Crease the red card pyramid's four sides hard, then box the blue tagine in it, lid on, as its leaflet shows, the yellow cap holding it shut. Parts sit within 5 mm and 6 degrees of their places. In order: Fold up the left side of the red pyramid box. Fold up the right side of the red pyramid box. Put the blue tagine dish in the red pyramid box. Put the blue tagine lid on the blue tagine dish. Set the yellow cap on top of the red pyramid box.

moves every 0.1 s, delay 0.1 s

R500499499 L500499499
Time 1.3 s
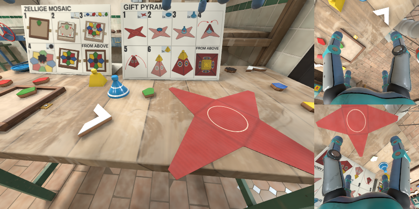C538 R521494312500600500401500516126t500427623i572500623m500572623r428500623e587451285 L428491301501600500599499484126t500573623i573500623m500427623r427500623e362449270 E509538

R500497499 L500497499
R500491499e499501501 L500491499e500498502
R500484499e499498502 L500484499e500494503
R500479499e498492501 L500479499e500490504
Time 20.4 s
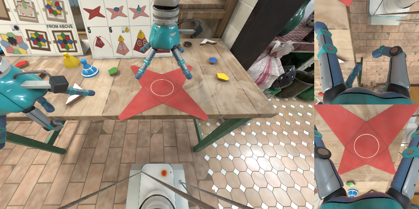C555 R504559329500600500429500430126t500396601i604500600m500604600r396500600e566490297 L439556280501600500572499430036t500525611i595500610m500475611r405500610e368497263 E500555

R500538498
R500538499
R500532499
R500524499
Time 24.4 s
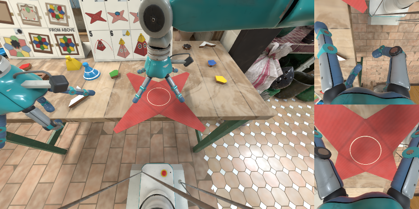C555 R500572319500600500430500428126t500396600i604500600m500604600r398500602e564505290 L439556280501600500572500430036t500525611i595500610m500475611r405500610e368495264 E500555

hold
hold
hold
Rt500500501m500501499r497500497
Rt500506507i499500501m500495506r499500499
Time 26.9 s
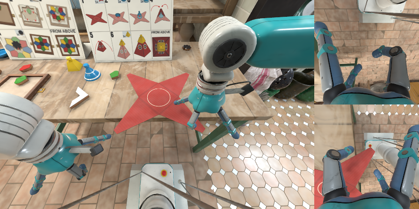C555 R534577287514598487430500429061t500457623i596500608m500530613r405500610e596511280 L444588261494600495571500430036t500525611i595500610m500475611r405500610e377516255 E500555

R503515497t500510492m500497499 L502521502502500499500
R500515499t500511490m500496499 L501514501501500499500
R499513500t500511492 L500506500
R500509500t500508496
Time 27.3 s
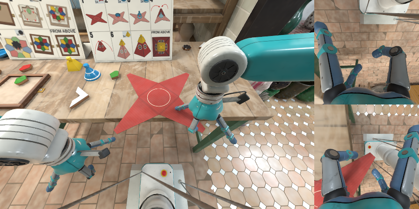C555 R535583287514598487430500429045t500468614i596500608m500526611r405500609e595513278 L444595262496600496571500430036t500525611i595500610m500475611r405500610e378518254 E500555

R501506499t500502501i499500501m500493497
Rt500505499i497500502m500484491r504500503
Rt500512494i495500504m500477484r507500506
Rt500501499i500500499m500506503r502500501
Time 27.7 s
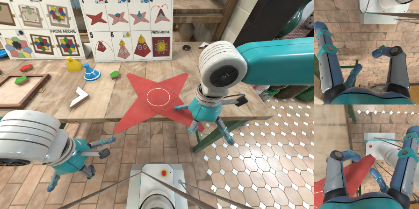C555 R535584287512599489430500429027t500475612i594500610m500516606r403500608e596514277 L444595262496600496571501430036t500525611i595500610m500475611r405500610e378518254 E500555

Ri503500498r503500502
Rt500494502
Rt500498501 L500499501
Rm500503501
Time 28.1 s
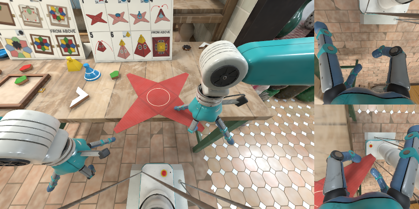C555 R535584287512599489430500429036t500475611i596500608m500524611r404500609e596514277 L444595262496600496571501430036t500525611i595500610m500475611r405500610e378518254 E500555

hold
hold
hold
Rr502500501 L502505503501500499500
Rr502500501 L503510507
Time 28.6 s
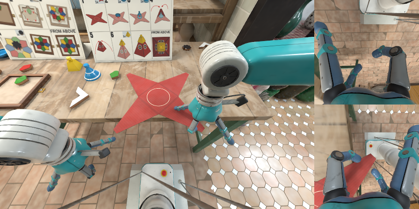C555 R535584287512599489430500429036t500475611i596500609m500525611r404500609e596514277 L445596262496600497571501430036t500525611i595500610m500475611r405500610e378518254 E500555

Rr502500501 L506509510501500498500
Rr502500501 L509505512502500498500
Rr502500500 L510502511502500498500
Rr502500500 L509501510
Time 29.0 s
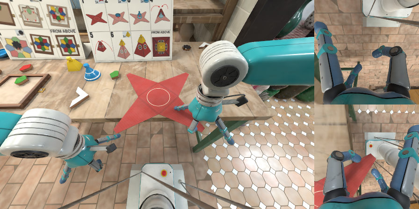C555 R535584287512599489430500429036t500475611i596500609m500525611r404500609e596514277 L448599267499600499572500430036t500525611i595500610m500475611r405500610e381520256 E500555

Rr502500500 L506499505501500499500
Rr502500500 L502497502
Rr501500499 L500491500
Rr501500498 L500483500
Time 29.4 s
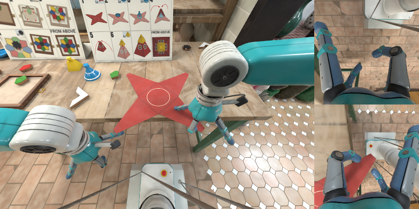C555 R535584287512599489430500429036t500475611i596500609m500525611r404500609e596514277 L450599269500600500572500430036t500525611i595500610m500475611r405500610e382520256 E500555

Rr500500498 L500478500
Rr499500497 L500475501
Rr499500496 L501473502
Rr498500496 L503473503
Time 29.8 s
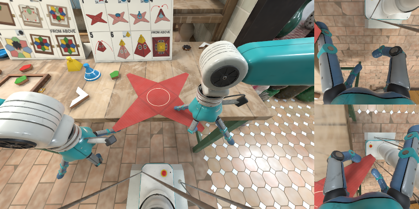C555 R535584287512599489430500429036t500475611i596500609m500525611r403500607e596514277 L450588269500600500572500430036t500525611i594500610m500475611r405500610e380516259 E500555

Rr498500495 L505471505
Rr497500495 L507469506
Rr497500494 L509468509
Rr497500494 L512468512i503500497
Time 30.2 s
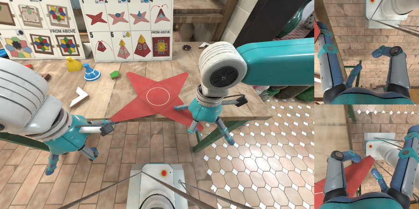C555 R535584287513599488430500429036t500475611i596500609m500525611r400500605e596514277 L452576271500600500571500430036t500525611i594500610m500475611r405500610e380513262 E500555

Rr498500495 L515470515498500502500i502500498e516496520
Rr498500496 L517474517497500503500i503500497
Rr499500496 L519478519497500503500
Rr499500497 L520482521497500503500
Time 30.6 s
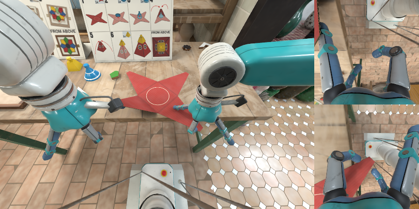C555 R535585287513598488430500429036t500475611i596500609m500525611r398500602e595514277 L460563279496600497571500430036t500525611i594500611m500475611r405500610e389511274 E500555

Rr500500497 L521487522498500502500i499500500
Rr500500498 L521491521499500501500
Rr501500498 L521495521i501500499
Rr501500498 L521500522i505500496
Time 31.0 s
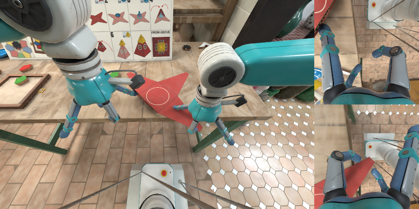C555 R535585287513598488430500429036t500475611i596500609m500525611r398500602e595514277 L469560288494600494571500430036t500525611i590500614m500475611r405500610e400509282 E500555

Rr501500499 L520506521
Rr501500499 L519511520i506500495
Rr501500499 L516516517i504500496
Rr501500499 L512519513i504500496
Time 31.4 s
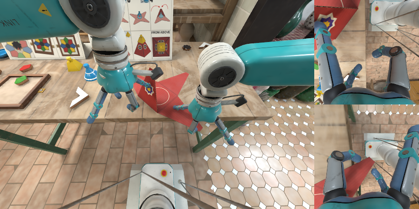C555 R535585287513598488430500429036t500475611i596500609m500525611r398500602e595514277 L477563296494600494571500430036t500525611i595500609m500475611r405500610e407509285 E500555

Rr502500499 L508524509i502500498
Rr502500500 L505527505i499500500
Rr502500500 L501527501i499500500
Rr502500500 L497525497e501512491
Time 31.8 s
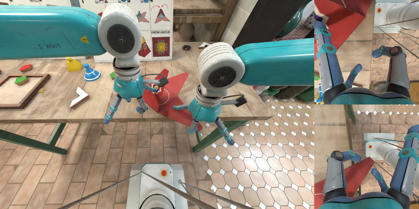C555 R535584287513598488430500429036t500475611i596500609m500525611r398500603e595514277 L480576300494600494571500430036t500525611i594500611m500475611r405500610e413513283 E500555

Rr502500500 L494521493i500500499e497512490
Rr502500500 L491516490i502500498e493509491
Rr502500500 L492512492i505500496
Rr502500500 L493511493i500500499
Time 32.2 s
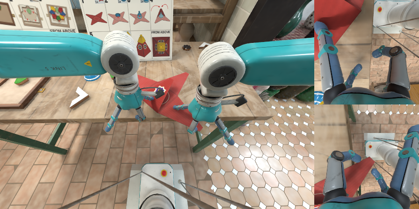C555 R535584287513598488430500429036t500475611i596500609m500525611r399500603e595514277 L478583297495600495571500430036t500525611i598500607m500475611r405500610e411516280 E500555

Rr502500500 L495510495i500500499
Rr502500500 L497510497498500502500i498500501
Rr502500500 L498509498i496500502
Rr502500500 Li494500505
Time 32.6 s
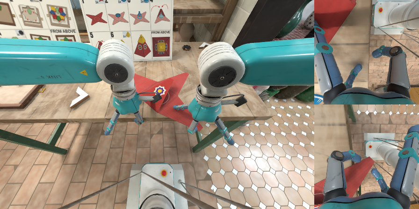C555 R535584287513598488430501429036t500475611i596500609m500525611r399500603e595514278 L477586296497600497571500430036t500525611i603500601m500475611r405500610e410517279 E500555

R500501500r502500500 Li492500506
Rr502500500 Li491500507
R500499500r502500500 Li490500508
R500492500r502500500 Li490500508
R500484500r502500500 Li490500508
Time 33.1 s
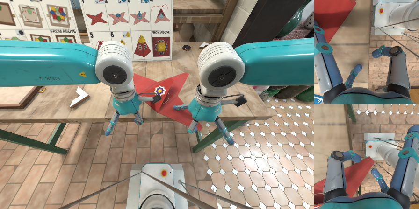C555 R535584287513598488430501429036t500475611i596500609m500525611r399500604e595514278 L477586296498600498571500430036t500525611i603500601m500476611r405500610e409517278 E500555

R501479500r501500500 Li489500508
R503481498r501500501 Li489500508
R508488493500500500500 Li489500508
R513495487501500501500 Li493500505
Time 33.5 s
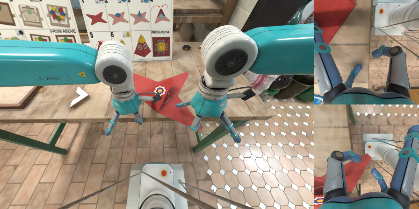C555 R536576286514598487430501429036t500475611i596500609m500525611r404500609e598511279 L477585297499600499571500430036t500525611i600500605m500476611r405500610e409517278 E500555

R522499479502500502500 Li493500505
R530502472503500503500 Li492500505
R534503469503500503500
R533504469503500503500 Li491500506
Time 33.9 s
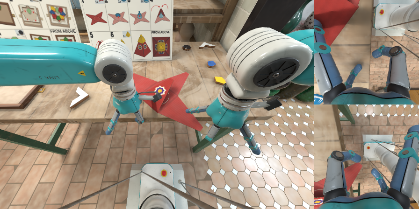C555 R546577276511599490430501429036t500475611i596500609m500525611r405500609e612510270 L477585297499600499571500430036t500525611i599500605m500476611r405500610e409517278 E500555

R527506474503500503500
R522509479502500502500 Li490500507
R516514485501500501500
R512519489501500501500 Li489500508
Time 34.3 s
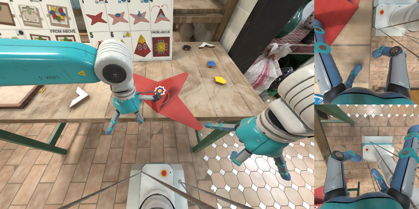C555 R556579266507600494430501429036t500475611i596500609m500525611r405500609e621508261 L477585297499600499571500430036t500525611i599500606m500476611r405500610e409517279 E500555

R506524495502500502500
R500528499
R496528503501500502500 Li488500509
R494525506502500502500
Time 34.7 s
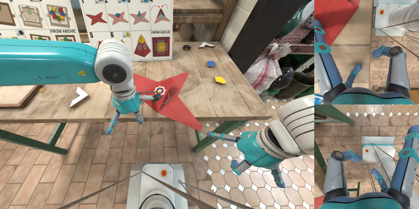C555 R559590263505600496430500429036t500475611i596500609m500525611r405500609e623511256 L477585297499600499571500430036t500525611i599500606m500476611r405500610e409517279 E500555

R492518508502500502500 Li487500510
R488511510502500502500
R487505513502500502500 Li486500511
R488501512502500502500
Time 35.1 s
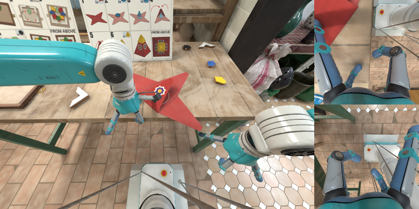C555 R555599267501600499430500429036t500475611i596500609m500525611r405500609e618516257 L477585297499600499571500430036t500525611i600500605m500476611r405500610e409517278 E500555

R493500507 Li485500512
R497498503 Li484500513
R500490501 Li483500513
R501483500 Li482500514
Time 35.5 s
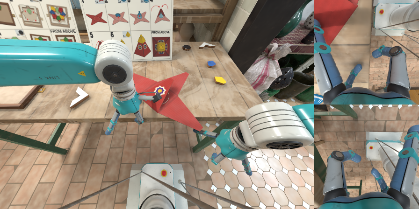C555 R552599270500600500430500429036t500475611i596500609m500525611r405500609e617516258 L477585297498600499571500430036t500525611i601500604m500476611r405500610e409517278 E500555

R501478500 Li481500515
R499476500 Li480500515
R499474501 Li479500516
R498473503
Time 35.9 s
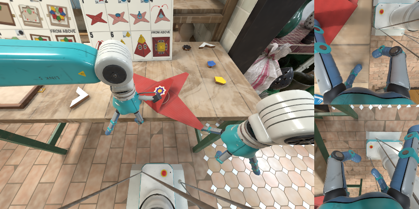C555 R552589270500600500430500429036t500475611i596500609m500525611r405500610e619512259 L477585297499600499571500430036t500525611i601500604m500476611r405500610e409517278 E500555

R496472505 Li478500517
R494471506 Li477500517
R491469508 Li476500518
R489468511 Li474500519
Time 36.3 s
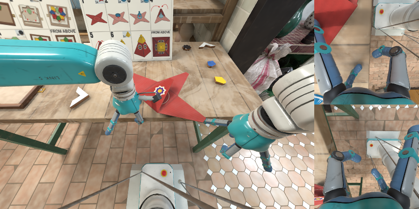C555 R550577272500600500430500429036t500475611i596500609m500525611r405500610e619508264 L477585297498600499571500430036t500525611i601500604m500476611r405500610e409517278 E500555

R486470513499500499500 L497506498
R483473515497500498500 Li473500519
R481478518497500497500r497500497 Li471500520
R481482519497500497500 Li470500520
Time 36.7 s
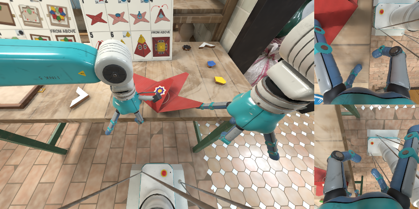C555 R544565278502600498430500429036t500475611i596500609m500525611r405500610e612505274 L477585297499600499571500430036t500525611i600500605m500476611r405500610e409517279 E500555

R480486519497500498500
R479489520498500498500r497500496 Li469500520
R478493521 Li468500520
R478497520r496500496 Li467500520
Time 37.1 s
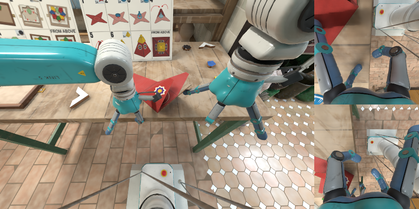C555 R535559287506600495430500429036t500475611i596500609m500525611r405500610e601503283 L477585297499600499571500430036t500525611i599500605m500476611r405500610e409517278 E500555

R481501518r496500495 Li466500520
R487502513r496500495 Li466500520
R499500501r496500495 Li466500520
R510497490r496500495 Li466500520
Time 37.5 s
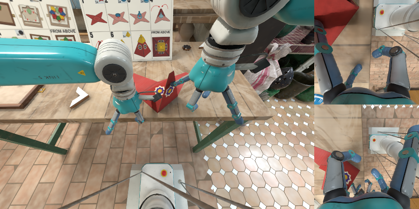C555 R528560293506600495430500429036t500475611i596500609m500525611r405500609e596503285 L478585297499600499571500430036t500525611i598500607m500476611r405500610e409517278 E500555

R518497483r498500497 Li465500520
R522499480r499500499
R522504479
R521508480 Li464500520
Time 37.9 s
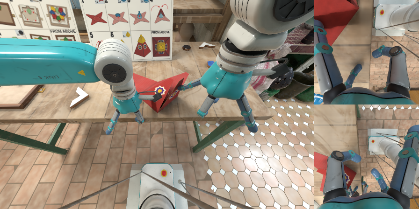C555 R535559287506600495430501429036t500475611i596500609m500525611r405500610e603503282 L478585297499600499571500430036t500525611i598500607m500476611r405500610e409517279 E500555

R519511482
R516514484r497500497 Li464500521
R513514487 Li463500521
R510512491
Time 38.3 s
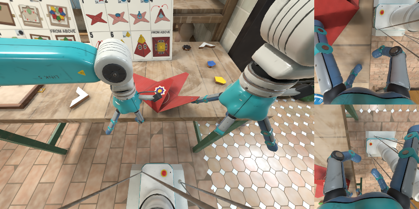C555 R544565278506600495430500429036t500475611i596500609m500525611r406500610e612505274 L478585297499600499571500430036t500525611i598500607m500476611r405500610e409517279 E500555

R505507496r498500498
hold
hold
hold
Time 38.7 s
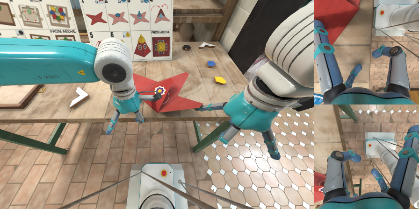C555 R546568276506600495430500429036t500475611i596500609m500525611r406500611e613506272 L478585297499600500571500430036t500525611i597500608m500476611r405500610e409517279 E500555

hold
Rr498500498 Li463500520
R499499501
hold
Rr498500498
hold
hold
Rr498500498
hold
Rr498500498
Rr498500498 Li464500519
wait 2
Rr496500497 Li464500519
hold
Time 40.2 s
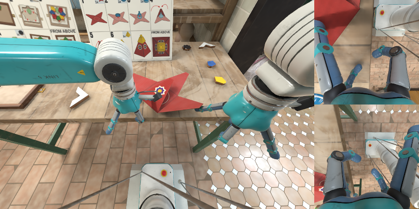C555 R546568276506600495430500429036t500475611i596500609m500525611r410500614e613506272 L478585297499600500571500430036t500525611i597500608m500476611r405500610e409517279 E500555

hold
Rr497500497
Rr497500497
Rr497500497
Rr498500498
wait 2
Rr498500498 L494502495
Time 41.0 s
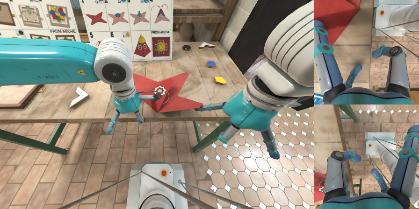C555 R546568276506600495430500429036t500475611i596500609m500525611r408500612e613506272 L478585297499600500571500430036t500525611i597500608m500476611r405500610e409517279 E500555

Rr498500498 L493496494i463500519
Rr498500498 L491495491i466500517
R500499500 L489496489i475500511
L487498486i485500507
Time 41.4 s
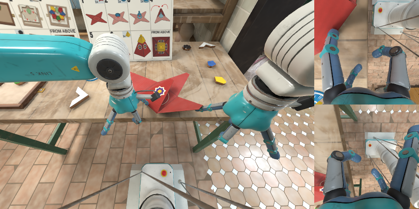C555 R546568276506600495430500429036t500475611i596500609m500525611r410500614e613506272 L475582294497600497571500430036t500525611i573500623m500476611r405500610e406516279 E500555

L486497486i494500503
L489494488i498500501
L492488491i500500499
L497477496i509500496
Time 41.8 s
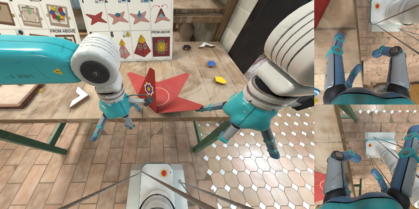C555 R546568276506600495430500429036t500475611i596500609m500525611r410500614e613506272 L470579289495600495571500430036t500525611i569500625m500476611r405500610e402515277 E500555

L500465500i522500488e497490507
L501455500i522500487e498487510
L500449499i516500489e498481514
L500449499i510500492e498469521
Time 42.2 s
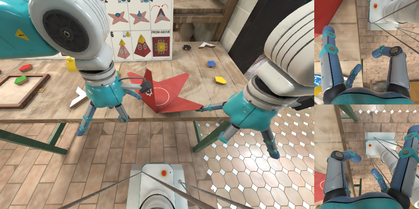C555 R546568276506600495430500429036t500475611i596500609m500525611r410500614e613506272 L470561289494600495571500430036t500525611i590500613m500476611r405500609e401509282 E500555

L500455500e498460524
L502467501e501469518
L503478502500498500500
L503488502500496500500
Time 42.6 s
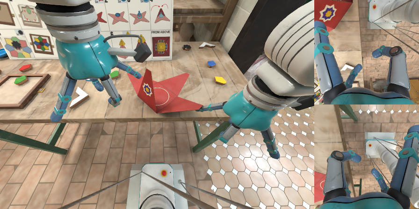C555 R546568276506600495430500429036t500475611i596500609m500525611r410500614e613506272 L470546290494600495572501431036t500525611i596500609m500476611r405500609e401496289 E500555

L503495502500494500500
L503497502500493500500e502497502
L503497502500493500500
L503497503501493500500e502493504
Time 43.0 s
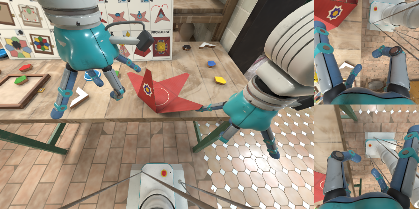C555 R546568277506600495430500429036t500475611i596500609m500525611r410500614e613506272 L472545291495600494578500438036t500525611i596500609m500476611r405500609e402495290 E500555

L503498503501492500500
L504498504501491500500e503496503
L505498504501489500500
L507499506501486500500
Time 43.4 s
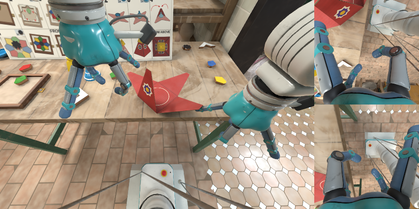C555 R546568276506600495430500429036t500475611i596500609m500525611r410500614e613506272 L473544293495600494585501447036t500525611i596500609m500476611r405500609e403493292 E500555

L508499508501484500500
L509499509501482500500
L510498509502481500500
L509498509502482500500
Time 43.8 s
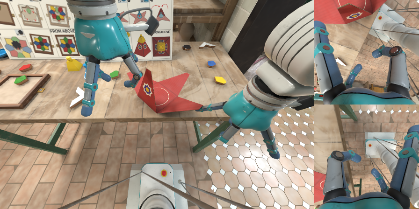C555 R546568276506600495430500429036t500475611i596500609m500525611r410500614e613506272 L477544297497600495597502475036t500525611i596500609m500476611r405500609e407494292 E500555

L509499510502482500500
L510499509502481500500
L510498509501481500500
L509498509501482500500
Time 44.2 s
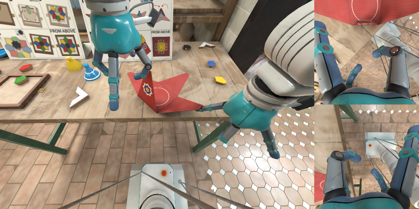C555 R546568276506600495430500429036t500475611i596500609m500525611r410500614e613506272 L482544301498600495600502503036t500525611i596500609m500476611r405500609e411495293 E500555

L509499509502482500500
L510498509502482500500
L510498509502482500500
L509499509502482500500
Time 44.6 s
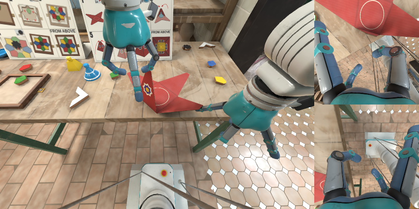C555 R546568276506600495430500429036t500475611i596500609m500525611r410500614e613506272 L486544306499600497595502531036t500525611i596500609m500476611r405500609e415496294 E500555

L509499509501481500500
L510498509501481500500
L510498509502482500500
L509498508502484500500e510504499
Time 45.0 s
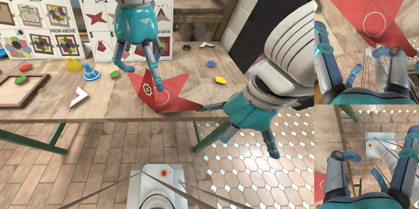C555 R546568276506600495430500429036t500475611i596500609m500525611r410500614e613506272 L490544310499600498583502556036t500525611i596500609m500476611r405500609e420497294 E500555

L507498507502485500500e509505498
L506499505501488500500
L504499504501492500500
hold
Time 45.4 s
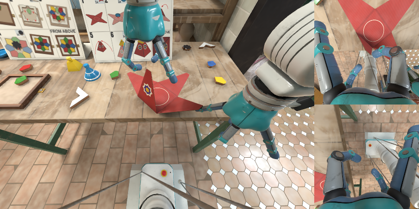C555 R546568276506600495430500429036t500475611i596500609m500525611r410500614e613506272 L493544313499600499572501570036t500525611i596500609m500476611r405500609e423498294 E500555

L500499500500499499500
L500499499
L500499499500500500500
L500500499
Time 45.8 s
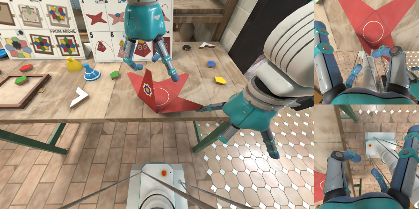C555 R546568276506600495430500429036t500475611i596500609m500525611r410500614e613506272 L493544313500600499570500571036t500525611i596500609m500476611r405500609e423499294 E500555

L498506501500502500500
L496513503500504500500
L496520503500503500500
L498524501
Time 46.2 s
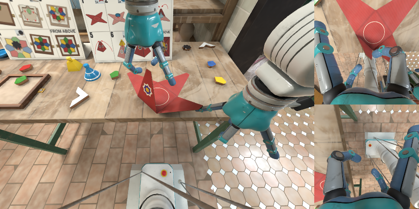C555 R546568276506600495430500429036t500475611i596500609m500525611r410500614e613506272 L492550314500600499573501569036t500525611i596500609m500476611r405500609e423500293 E500555

L500522499
L500515499
L500507499
hold
